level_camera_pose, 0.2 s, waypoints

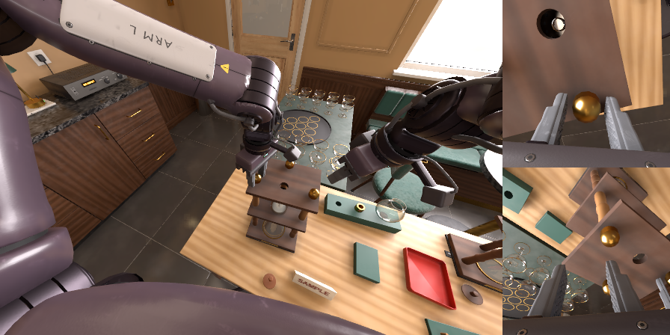R 210 305 242, -14 94 31, -92 0 -40, 40. L 15 388 297, 0 100 0, -65 0 -76, 38. Base. Head 11 49. Camera 745, 0 76 65, 100 0 0
R553576310486594531408500460040 L504597324500600500435500424038 B500500500 E500500

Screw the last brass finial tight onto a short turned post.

L504597324500600500480500402038
